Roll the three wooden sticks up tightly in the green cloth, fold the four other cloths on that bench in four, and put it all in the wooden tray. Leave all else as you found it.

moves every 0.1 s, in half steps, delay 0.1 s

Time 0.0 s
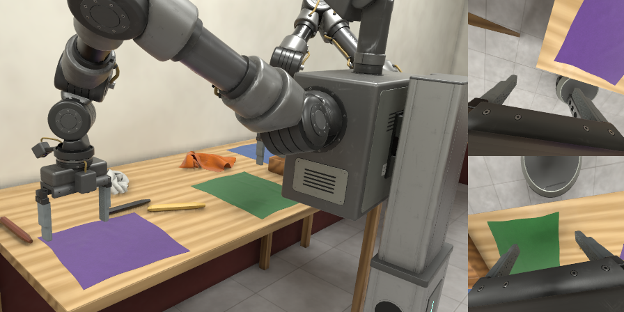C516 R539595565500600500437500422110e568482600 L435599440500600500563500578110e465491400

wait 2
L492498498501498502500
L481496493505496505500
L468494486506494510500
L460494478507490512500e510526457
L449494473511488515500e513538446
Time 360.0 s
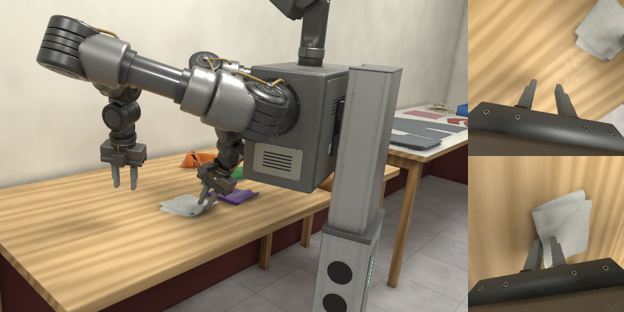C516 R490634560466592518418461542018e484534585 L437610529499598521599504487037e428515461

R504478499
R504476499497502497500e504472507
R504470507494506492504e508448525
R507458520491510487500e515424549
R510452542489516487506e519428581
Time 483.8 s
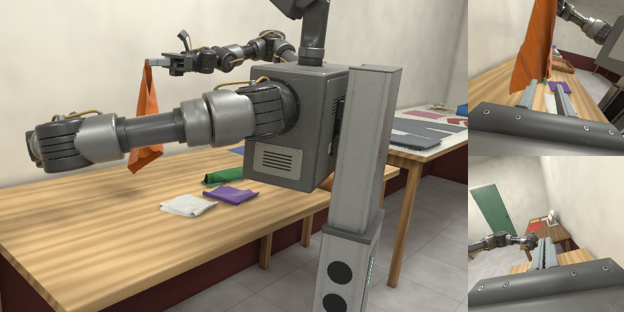C516 R440530584424503435435500576002e541513668 L429588557569507572573500431035e427560452

L525500523500506500500
L517500514
L510500509
L505500505
hold
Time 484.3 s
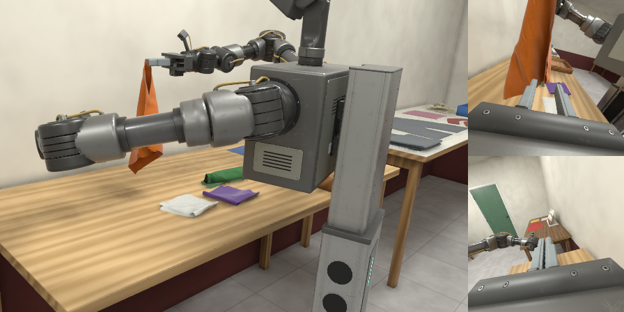C516 R440530584424503435435500576002e541513668 L434588562571507570570500429035e427561457

L500500500
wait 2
L502500500
L505500503500500500497
L509502506
L512502511
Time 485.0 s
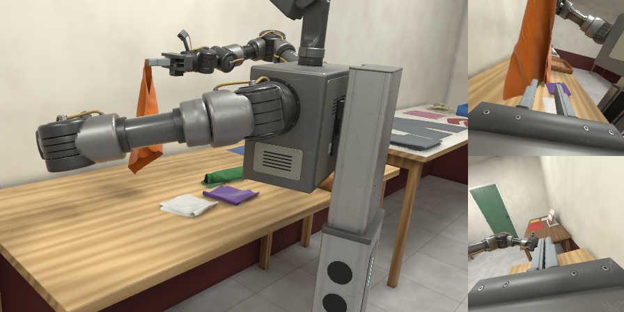C516 R440530583424503435435500576002e541513668 L435588562571507570570500429032e427561457

L515502514
L519502515
L521502515
L519502515
L517504514
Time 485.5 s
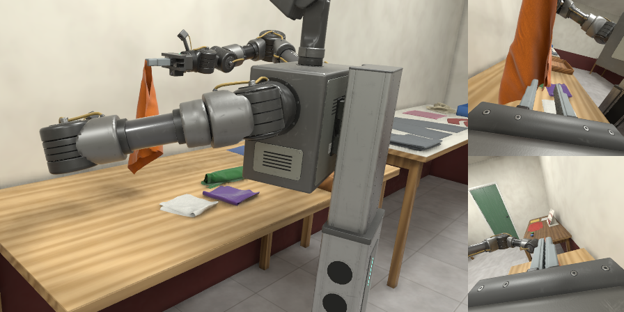C516 R440530583424503435435500576002e541513668 L439589566571507570570500429032e427563459

L517504514
L514502512
L510502509500500502497
L507500506
L505500503
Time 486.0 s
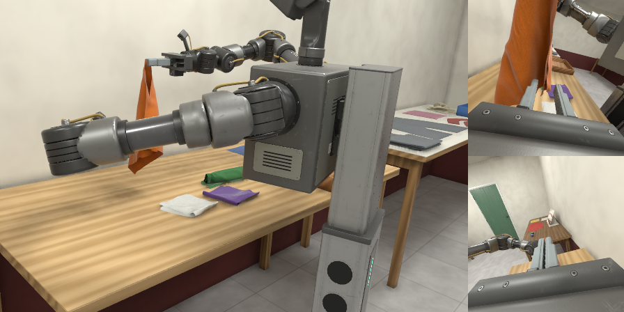C516 R440530583424503435435500576002e541513668 L442589569571507570570500429032e427564460

hold
hold
L500500500500500500491
hold
L500500500500500500490
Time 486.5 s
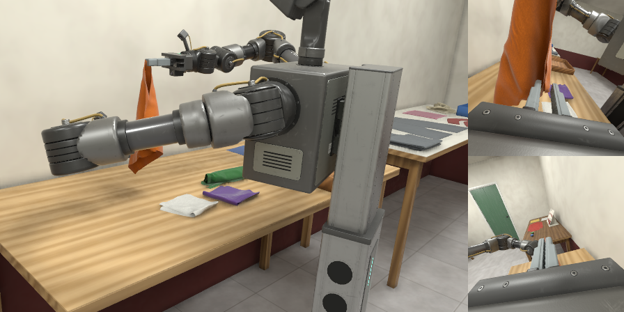C516 R440530583424503435435500576002e541513668 L443589569571507570570500429020e427564460

hold
L500500500500500500495
L500500500500500500495
hold
hold
